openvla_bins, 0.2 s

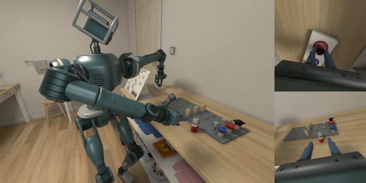R 208 115 587, 80 16 58, 53 29 -80, 48. L 261 -83 1438, 0 88 48, -97 12 -22, 27. Base. Camera 484, -5 -94 -34

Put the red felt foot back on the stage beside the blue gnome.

128 128 128 128 128 128 112 128 131 130 128 128 128 62 128 128 128
